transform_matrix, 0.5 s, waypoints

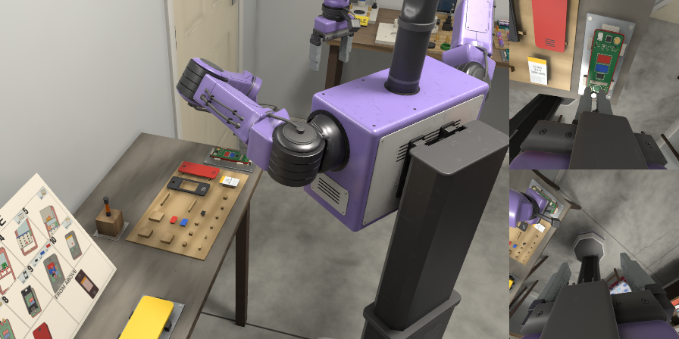R 401 -139 357, 0 0 -100, 0 -100 0, 94. L 533 36 60, -1 0 -100, 63 -78 -1, 13. Base. Camera -523 771 962, 64 -47 -61, -57 -82 3
right matrix: 1.000 0.000 0.000 0.401 0.000 -1.000 0.000 -0.139 0.000 0.000 -1.000 0.357; gripper: 0.094
left matrix: 0.776 0.631 -0.006 0.533 0.631 -0.776 0.003 0.036 -0.003 -0.006 -1.000 0.060; gripper: 0.013
base: 0.000 0.000 0.000

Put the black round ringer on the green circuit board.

right matrix: 1.000 -0.001 -0.001 0.400 -0.001 -1.000 0.001 -0.138 -0.001 -0.001 -1.000 0.357
left matrix: 0.776 0.631 0.002 0.538 0.631 -0.776 0.000 0.031 0.001 0.001 -1.000 0.049; gripper: 0.011
